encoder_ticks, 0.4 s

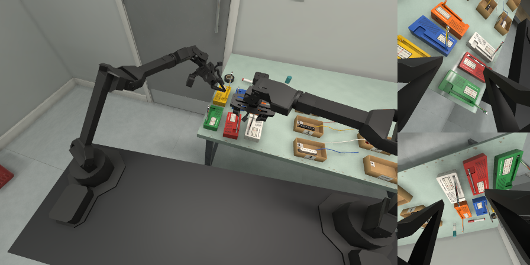R joints 61 20 80 -18 73 73, 348 -80 978, 33 -3 -94, 13 99 2, 66. L joints 32 41 55 41 64 128, 515 41 967, -1 -69 -73, -95 -21 21, 66. Camera -136 15 1497, 57 12 -81, 21 -98 0
2740,2274,2959,1838,2876,2878,66,2415,2516,2672,2510,2779,3501,66

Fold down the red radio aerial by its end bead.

done
